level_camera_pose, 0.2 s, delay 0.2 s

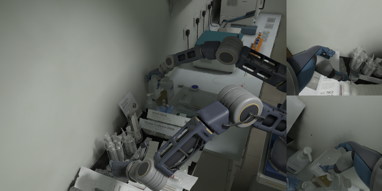R -39 863 1207, -17 99 -2, -79 -12 60, 51, tips 12 7 104, 17 70 105, 3 70 105, -11 69 102. L -164 747 564, -4 67 74, 100 0 6, 75, tips 12 4 104, 18 -83 105, 4 -83 106, -11 -83 102. Camera 1791, -7 62 78, 99 12 0
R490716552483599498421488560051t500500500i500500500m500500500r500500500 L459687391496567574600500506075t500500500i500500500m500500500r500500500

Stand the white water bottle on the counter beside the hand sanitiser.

R490718552483599498421488560036t500518498i500491499m500494499r501498499 Li500499500m500499500r500499501
